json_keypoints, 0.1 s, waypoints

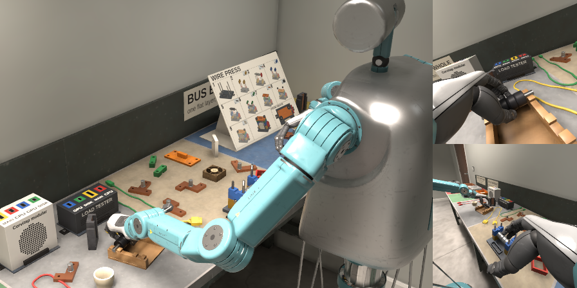R 330 -176 191, -29 50 -82, 87 49 0, 72, tips 15 3 125, 24 90 126, 7 90 125. L 567 321 38, 28 -35 -89, -95 -23 -21, 28, tips 15 -24 125, 24 -67 125, 7 -66 125. Base. Camera -460 1243 1002, 55 -71 -44, -79 -61 1
{"right": {"points": [364.2, -236.4, 289.3, 290.0, -198.8, 191.5, 369.7, -153.4, 191.4], "thumb": [15.4, 3.4, 124.6], "index": [23.9, 90.1, 125.7], "middle": [6.8, 90.2, 125.0]}, "left": {"points": [533.1, 362.7, 145.6, 544.4, 315.0, 33.5, 589.6, 326.2, 43.4], "thumb": [15.3, -23.6, 124.7], "index": [24.0, -66.6, 125.2], "middle": [6.7, -65.9, 125.3]}, "base": [0.0, 0.0, 0.000]}

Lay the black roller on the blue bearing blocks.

{"right": {"points": [364.7, -236.0, 289.2, 290.3, -198.5, 191.3, 370.2, -152.9, 191.3], "thumb": [15.5, 3.7, 124.6], "index": [23.9, 90.2, 125.7], "middle": [6.8, 90.4, 125.0]}, "left": {"points": [533.4, 363.0, 146.8, 552.5, 317.3, 36.4, 581.3, 324.1, 42.7], "thumb": [18.3, -54.1, 114.6], "index": [22.0, -50.7, 120.8], "middle": [5.4, -53.2, 120.0]}, "base": [-0.1, -0.1, 0.001]}
